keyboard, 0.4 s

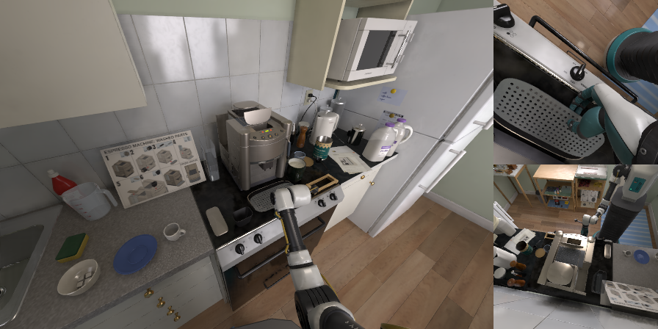R 144 634 514, -38 50 78, 24 86 -44, 16, tips 15 31 124, 24 62 125, 6 62 125, -10 40 66, -21 39 59. Base. Camera 1576, -1 60 80, 100 1 0

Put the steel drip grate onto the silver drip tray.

> d5 s10
